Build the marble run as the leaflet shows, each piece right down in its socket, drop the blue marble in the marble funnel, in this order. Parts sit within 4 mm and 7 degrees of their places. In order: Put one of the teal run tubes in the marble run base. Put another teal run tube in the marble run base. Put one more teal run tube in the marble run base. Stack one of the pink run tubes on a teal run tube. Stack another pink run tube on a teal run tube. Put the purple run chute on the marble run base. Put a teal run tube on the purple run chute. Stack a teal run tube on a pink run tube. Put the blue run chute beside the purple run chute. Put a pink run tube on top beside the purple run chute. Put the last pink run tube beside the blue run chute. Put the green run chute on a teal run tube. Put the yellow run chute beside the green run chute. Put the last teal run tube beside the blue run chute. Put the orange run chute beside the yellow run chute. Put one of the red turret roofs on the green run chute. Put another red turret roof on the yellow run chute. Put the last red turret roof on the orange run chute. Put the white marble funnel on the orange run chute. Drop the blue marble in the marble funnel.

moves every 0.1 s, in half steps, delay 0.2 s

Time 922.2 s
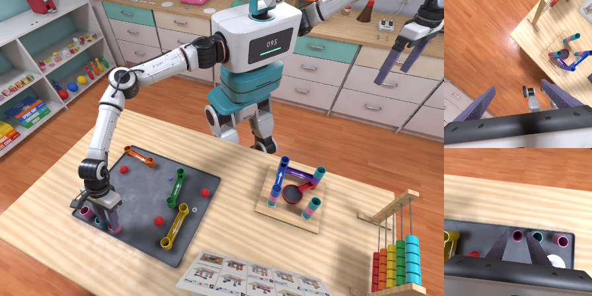C551 R391707327488596473409500542049e413616414 L640619422500600500414500449128e639566496

R500542500
R500552500
R500552500500502500500
R500538500
R500520500
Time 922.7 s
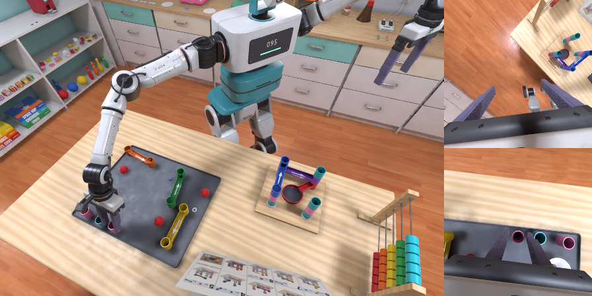C551 R391715327488596473409500542049e416617410 L639619422500600500414500449128e639566496

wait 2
R500500500500500500460
R500500500500500500460
R500500500500500500460
hold
R500500500500500500460
